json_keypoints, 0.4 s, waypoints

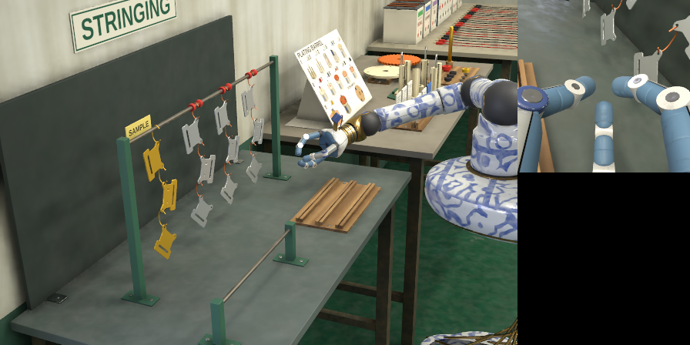R 585 13 115, 48 86 -18, 84 -51 -18, 18, tips 0 -17 147, 15 9 146, -15 9 147. Base. Camera -129 1777 855, 40 -83 -38, -91 -42 -4
{"arm": {"points": [527.0, -89.6, 136.9, 568.8, 23.1, 118.6, 601.1, 3.4, 111.6], "thumb": [0.0, -17.3, 146.7], "index": [14.7, 8.5, 146.3], "middle": [-14.8, 8.9, 147.0]}, "base": [0.0, 0.0, 0.000]}

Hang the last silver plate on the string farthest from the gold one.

{"done": true}
